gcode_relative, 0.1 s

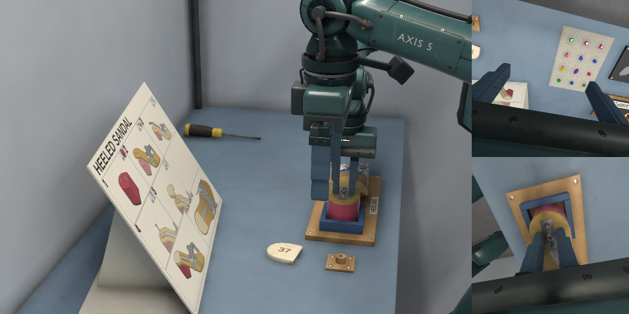R 363 29 87, 0 0 -100, 100 1 0, 19. L 349 449 307, 0 0 -100, 0 100 0, 110. Base. Camera 252 1291 683, 23 -89 -39, -97 -24 -2

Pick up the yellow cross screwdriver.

T1 G91 G1 X0.0 Y0.0 Z1.0
